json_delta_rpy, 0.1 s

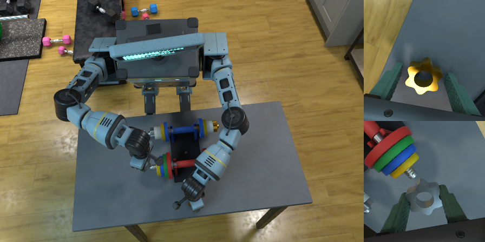R 532 -60 995, 0 -1 -100, 94 -34 0, 45. L 646 136 814, 1 1 -100, -93 -36 -1, 66. Base. Camera 986 113 2151, -49 -2 -87, 1 100 -2

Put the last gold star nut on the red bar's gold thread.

{"right": {"grip": 0.32}, "left": {"position": {"x": 0.2, "y": 0.2, "z": -0.3}, "grip": 0.24}}
